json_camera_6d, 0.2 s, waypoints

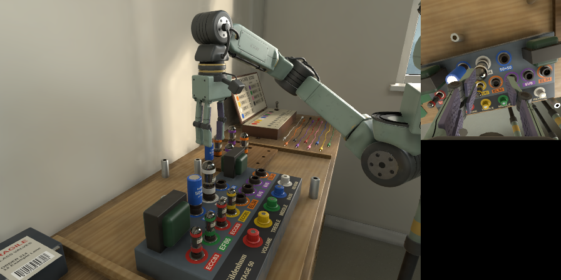R 5 -12 653, 1 95 32, 68 -24 69, 48. Base. Camera 432, -1 -95 -32
{"arm": {"position": [0.005, -0.012, 0.653], "rotation": [-0.733, -0.216, 0.645, 0.680, -0.241, 0.692], "gripper": 0.048}, "base": [0.000, 0.000, 0.000]}

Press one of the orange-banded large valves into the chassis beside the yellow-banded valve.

{"arm": {"position": [0.034, -0.041, 0.739], "rotation": [-0.726, -0.217, 0.653, 0.688, -0.238, 0.685], "gripper": 0.048}, "base": [0.000, 0.000, 0.000]}
